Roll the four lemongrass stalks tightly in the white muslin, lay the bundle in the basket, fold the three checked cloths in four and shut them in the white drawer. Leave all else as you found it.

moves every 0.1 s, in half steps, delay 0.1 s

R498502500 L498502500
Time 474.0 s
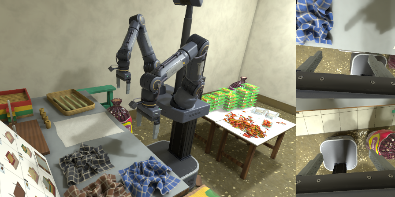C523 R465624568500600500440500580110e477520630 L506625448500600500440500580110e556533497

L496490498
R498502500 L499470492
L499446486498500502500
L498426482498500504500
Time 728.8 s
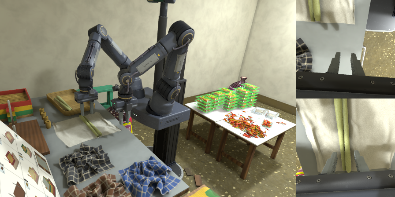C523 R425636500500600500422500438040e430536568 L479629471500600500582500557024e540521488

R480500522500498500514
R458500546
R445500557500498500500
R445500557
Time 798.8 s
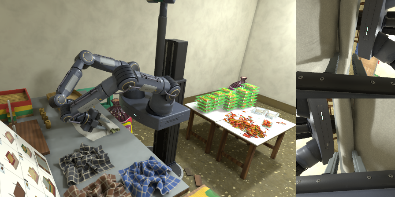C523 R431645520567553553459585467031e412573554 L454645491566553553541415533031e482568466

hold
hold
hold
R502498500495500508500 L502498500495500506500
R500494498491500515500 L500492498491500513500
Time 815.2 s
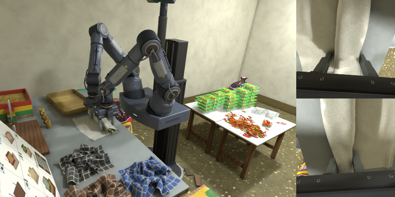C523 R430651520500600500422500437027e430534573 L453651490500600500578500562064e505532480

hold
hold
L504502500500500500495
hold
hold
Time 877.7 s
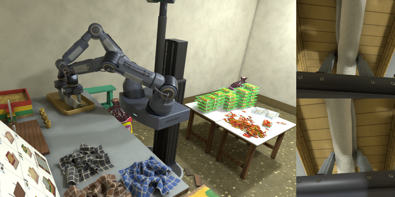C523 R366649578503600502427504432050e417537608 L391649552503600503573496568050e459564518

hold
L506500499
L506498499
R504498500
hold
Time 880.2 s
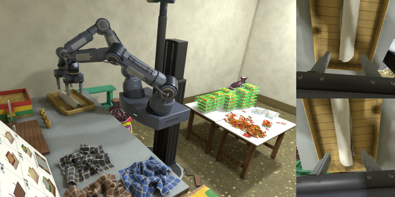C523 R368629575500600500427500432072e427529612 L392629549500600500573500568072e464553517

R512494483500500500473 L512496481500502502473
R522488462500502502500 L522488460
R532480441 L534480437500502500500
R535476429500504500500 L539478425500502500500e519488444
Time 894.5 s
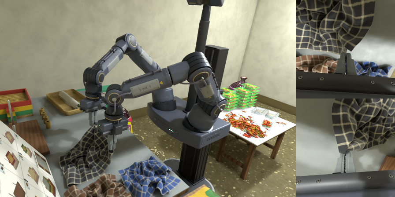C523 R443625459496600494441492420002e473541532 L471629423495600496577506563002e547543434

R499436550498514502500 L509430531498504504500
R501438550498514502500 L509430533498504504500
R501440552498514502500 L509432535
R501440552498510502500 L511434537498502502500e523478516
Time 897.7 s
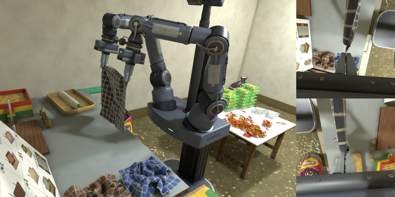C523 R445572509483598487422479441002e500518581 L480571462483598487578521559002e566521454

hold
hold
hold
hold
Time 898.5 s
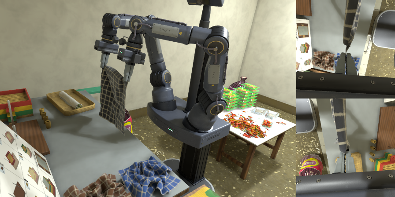C523 R445572509483598487422479441002e500518581 L480571462483598487578521559002e566521454

hold
hold
hold
hold
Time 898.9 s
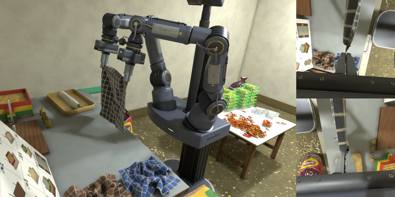C523 R445572509483598487422479441002e500518581 L480571462483598487578521559002e566521454

hold
hold
hold
hold
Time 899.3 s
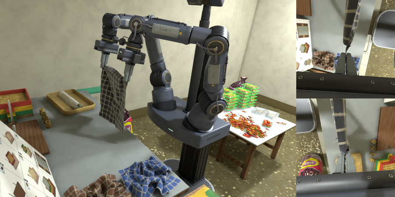C523 R445572509483598487422479441002e500518581 L480571462483598487578521559002e566521454

hold
hold
hold
hold
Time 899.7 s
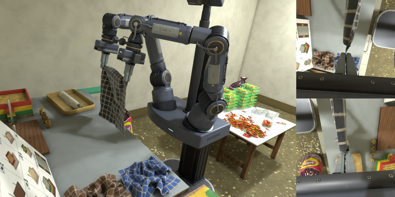C523 R445572509483598487422479441002e500518581 L480571462483598487578521559002e566521454

hold
hold
hold
R488498495500500502500 L489498493498500502500
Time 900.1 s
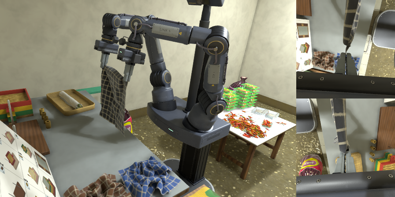C523 R445572509483598487422479441002e500518581 L480571462483598487578521559002e566521454

R473498487498500504500 L475498486498500504500
R456500480495500506500 L458500476495500508500
R446498477493500509500 L448500471493500509500
R442498475493500509500 L445498469493500509500
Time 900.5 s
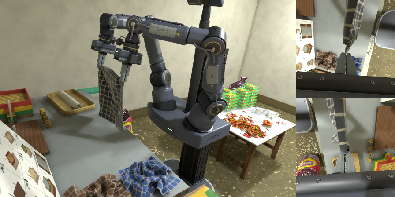C523 R440572507481597486422477441002e498518578 L475571460481597486577524559002e563522454

R442498475493500509500 L447498469493500509500
R444500473493500509500 L447500469493500511500
R448502473493500509500 L449502469493500509500
R449504469493500509500 L449504467493500509500
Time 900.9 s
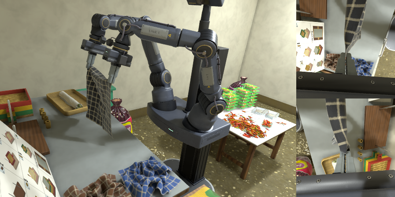C523 R427572501475595481424469443002e492520572 L463572453475595481576531557002e555525454

R447508467493500509500 L449508465493500509500
R455514468493500509500 L457514466493500509500
R466518475495500508500 L468520475495500508500
R489530489 L491532491498500502500
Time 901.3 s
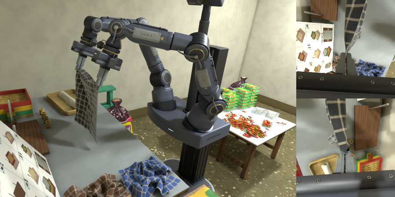C523 R416574494470592477426462444002e487522567 L453574446469592477574538556002e548529453

R510542505502500498500 L511544507502500496500
R526548519505500492500 L526550519505500494500
R534548525507500491500 L536548525507500493500
R540546528507500491500 L540544528507500491500
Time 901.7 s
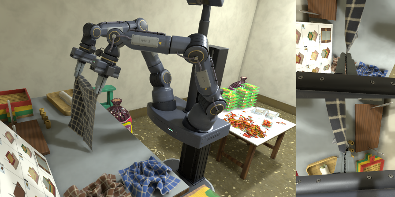C523 R416582494471593478426463444002e486523566 L453582446471593477574537556002e549530452

R543544530507500491500 L541544530509500489500
R543542532507500491500 L543542532509500491500
R539538530507500491500 L541538530507500493500
R541540530507500491500 L541540530505500492500
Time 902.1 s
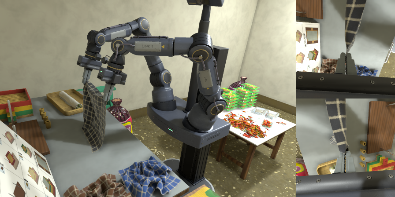C523 R424592501477596482424471442002e488522570 L461592452477596483576529558002e552528451

R541542530507500493500 L541542530505500490500e509500491
R541540530505500492500 L542542528507500493500
R541540530505500492500 L542542528507500493500
R541542530505500494500 L541542530505500494500
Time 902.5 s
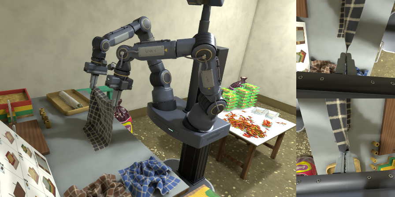C523 R432601507482597486422478441002e490521573 L469601458482597486578522559002e555528450

R539542530504500496500 L539540530502500496500
R539542530502500496500 L539540530502500496500
R542542528502500496500 L539542530505500494500
R540540528502500496500 L540542528
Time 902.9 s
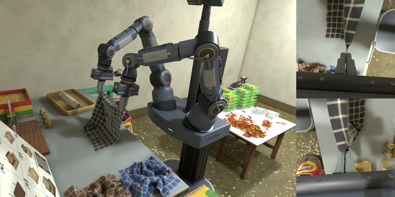C523 R440610513486598489422482440002e493520576 L477610464486598489578518559002e557526450

R539542530504500496500 L542542528502500496500
R539542530502500496500 L540542528502500496500
R540542528 L539542530
R538542528 L538542528
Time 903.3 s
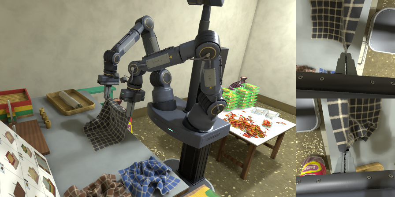C523 R448619519488599491421485440002e495520578 L485619470489599491579515560002e557526450

R538542528 L538542528
R536542525 L536542525
R534538523 L534538523
R526528519 L526528519
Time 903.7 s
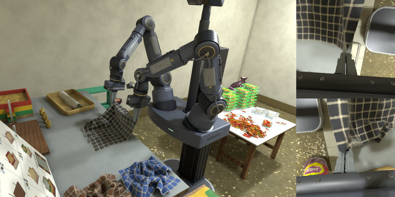C523 R456628524489599491421485440002e496519579 L492628476489599491579514560002e557526452

R519518514 L517518512
R509508507 L509508507
hold
hold
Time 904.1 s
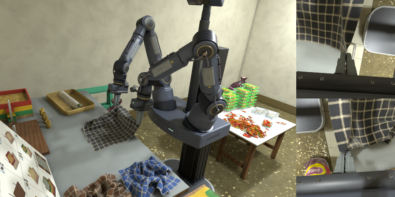C523 R459633527489599491421485440002e496519579 L496632479489599491579514560002e556526453

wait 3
R502498498 L500500498
hold
R502498498502500500500
hold
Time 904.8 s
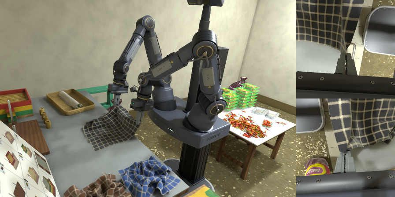C523 R459633527489599491421485440002e496519579 L496633479489599491579514560002e556526453

hold
hold
R502482502 L502482500
R500464502 L502462498
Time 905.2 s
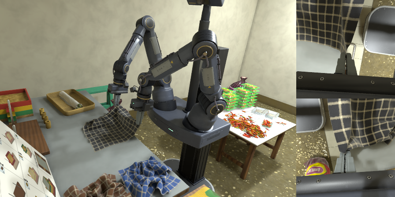C523 R459633527489599492421486440002e496519579 L496633478489599491579514560002e556526453

R498442500 L500442498
R496432500 L498432498
R498426502 L500426498
R500424504 L502424500
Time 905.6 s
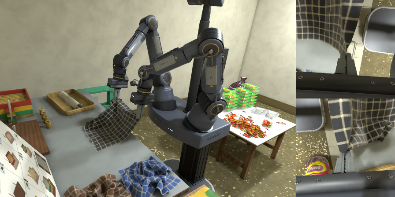C523 R459622527489599492421486440002e502518584 L496622478489599491579514560002e562523453

R504426504 L506426503
R507424507498500502500 L507424507500500502500
R511424507 L511424507
R513426509498500502500 L513426507498500502500
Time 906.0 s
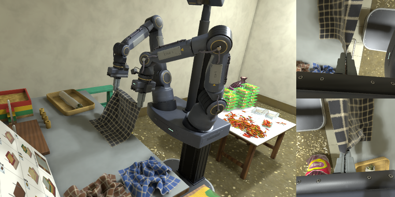C523 R459607528488599491421485440002e510518591 L496607478488599491579515560002e570520455

R513426509 L513426509
R513428509498500502500 L515428511498500502500
R519430514 L521430514
R526436519 L526436519
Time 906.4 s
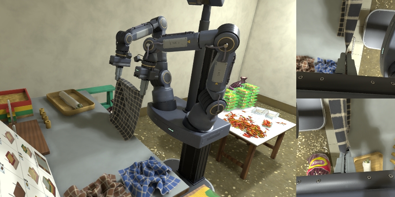C523 R461591530487599489422483440002e516519597 L499591480487599490579516560002e578518457

R534446523 L532446523
R534462525 L534462525
R528494521 L528494521
R519524514502500498500 L519524514
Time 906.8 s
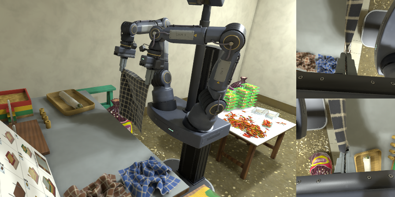C523 R467580534486598489422483440002e523521603 L505580485486599490578517560002e584517459

R511536507 L511536507502500498500
R508530505502500498500 L508530503
R504516502 L504516500
hold
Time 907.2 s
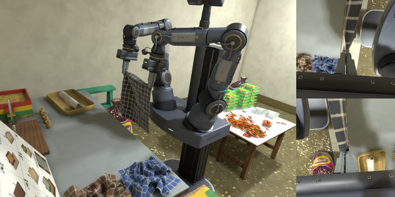C523 R470586536488599490422484440002e525522604 L507585487487599491579516560002e585517459

hold
L502500500
hold
hold
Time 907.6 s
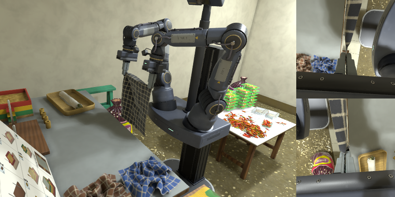C523 R470587536488599490421484440002e525522604 L507586487487599491579516560002e585517459

hold
hold
hold
hold
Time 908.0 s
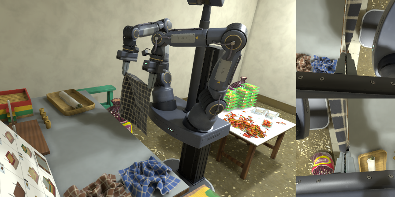C523 R470587536488599490421484440002e525522604 L507586487487599491579516560002e585517459

hold
hold
hold
hold
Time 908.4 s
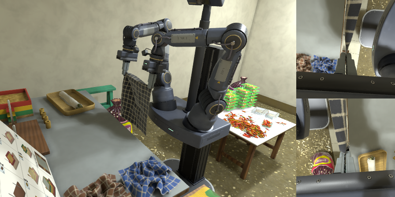C523 R470587536488599490421484440002e525522604 L507586487487599491579516560002e585517459

hold
hold
hold
hold
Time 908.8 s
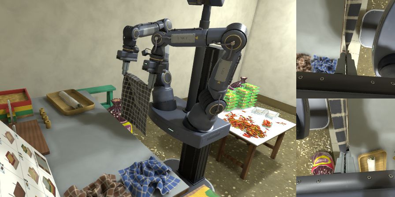C523 R470587536488599490421484440002e525522604 L507586487487599491579516560002e585517459

hold
hold
hold
hold
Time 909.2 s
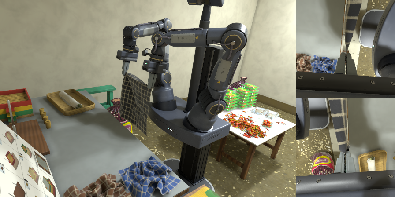C523 R470587536488599490421484440002e525522604 L507586487487599491579516560002e585517459

hold
hold
hold
hold
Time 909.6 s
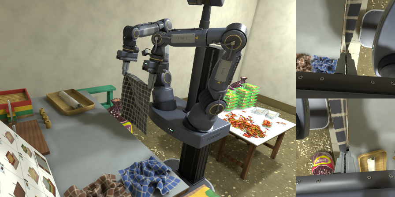C523 R470587536488599490421484440002e525522604 L507586487487599491579516560002e585517459

hold
hold
hold
R500514498 L500514500
R500530498 L500530498
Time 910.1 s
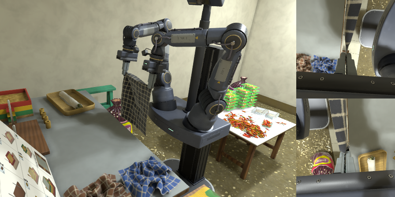C523 R470587536488599490421484440002e525522604 L507586487487599491579516560002e585517459

R498546498 L500546496500500498500
R496554498500500498500 L498556498
R494562497502500498500 L494564495502500498500
R492564495 L493564493
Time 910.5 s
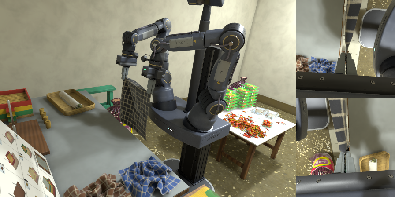C523 R469595536488599490421485440002e523521602 L507595486488599491579515560002e582518458

R491560491502502498500 L491560489502500498500
R487556489502500496500 L487556489502500496500
R483556486502500496500 L483554486504500496500
R479556484502500496500 L479556484502500496500
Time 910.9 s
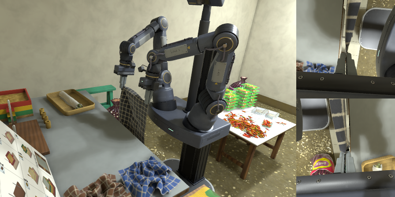C523 R467608534490599492421488440002e516519596 L504608484490599492579513560002e574519456

R476552482 L476552480502500496500
R470546477502500498500 L472548477502500496500
R468540475502500498500 L468540475
R464534473502500498500 L465534471e458524478
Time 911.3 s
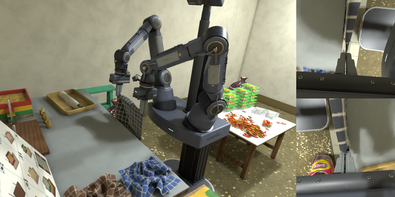C523 R461620530493600494421491440002e504518586 L499619480493600495579509560002e564522453

R461528470 L461528470502500500500e460526478
R457524466 L457526468
R455522464500500500500 L455524466
R455520464 L453522464500500500500
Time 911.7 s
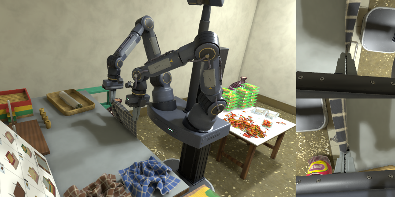C523 R453626524494600495421492440002e493520577 L491626474494600496579508560002e556527449

R453518464 L453518464
R453516464 L453516464
R453512464498500502500 L453512464498500502500
R451512463 L451512461
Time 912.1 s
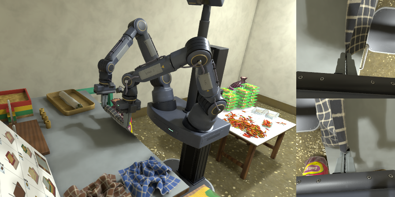C523 R443631516494600495421493440002e484524568 L480630466494600496580507560002e548533447

R451510463498500504500 L451510463498500504500
R449508461 L449508461498500504500
R449506461497500506500 L449506461497500506500
R451506461495500506500 L451506461495500506500
